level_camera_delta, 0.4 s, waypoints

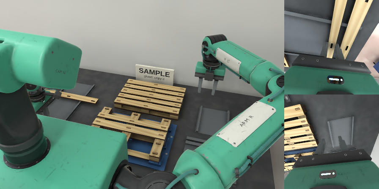R 262 602 822, 0 100 0, 95 0 -30, 45. L -426 708 765, 0 100 0, -30 0 -95, 24. Base. Camera 731, -1 60 80, 100 1 0

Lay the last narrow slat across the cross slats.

R500500500 L502467500500500500476 B500500500
